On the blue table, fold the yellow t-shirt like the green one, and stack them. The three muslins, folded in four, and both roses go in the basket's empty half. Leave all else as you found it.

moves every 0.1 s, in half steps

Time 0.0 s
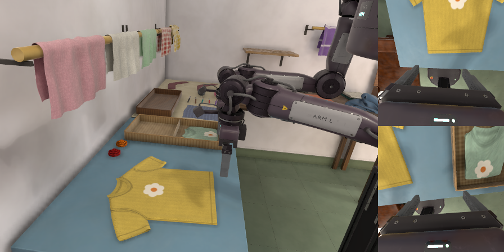C524 R537603480500600500516500599110e626546461 L530594398500600500516500599110e607546351

R502498500 L502498500
R505498497 L498494499501500504500
R510498491 L494486499503500512500
R519498487 L489476498503500520500
R529498483 L485466497505500528500
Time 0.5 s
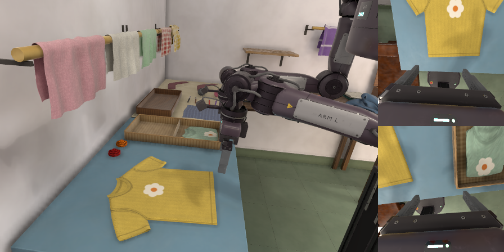C524 R540603479500600500516500599110e628546460 L527591399489599502516500599110e608546348

R532498480 L481460498506500532500
R532498480 L479458499506500532500
R530498480 L477458499506500534500
R528498481 L479458499506500534500
R528498481 L479458499506500532500
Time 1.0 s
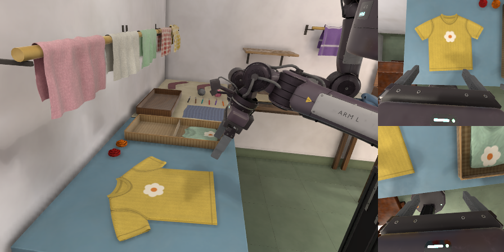C524 R548602473500600500516500599110e637546458 L521579398459591507516500599110e608544334

R530498480 L480456501506500532500
R530500480 L482456500506500534500
R531500482 L482456500506500534500
R533498482 L480456501506500532500
R532498480 L482454502506500532500
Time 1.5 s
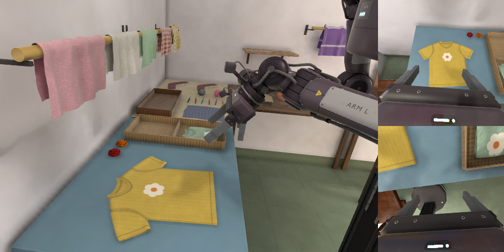C524 R557602468500600500516500599110e645545457 L515567398433574511516500599110e594535315

R530498480 L484454502506500532500
R531498482 L484456500504500532500
R531500482 L484456500504500532500
R531500482 L484454500506500534500
R531498482 L485454499506500534500
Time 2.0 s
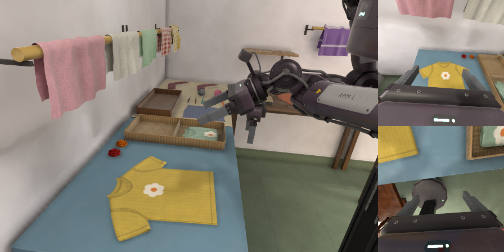C524 R564602463500600500516500599110e654543458 L510555398414549514516499599110e576523311

R533498482 L485452499504500532500
R529498483 L486456501503500530500
R525500484 L488462501504500526500e508512508
R518500489 L492472500503500520500e518516506
R515500492 L496480499504500516500e515514504
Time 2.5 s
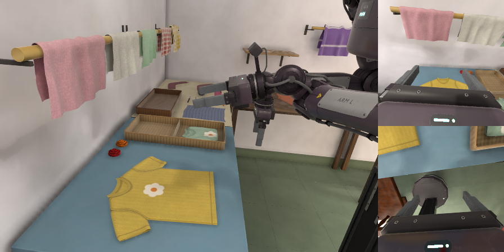C524 R571602459500600500516500599110e661540459 L506545398405527516516500599110e576525313

R509498496 L500488500502500510500e509508502
L502494500
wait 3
L502498500
L504498501
R504498499 L504496501
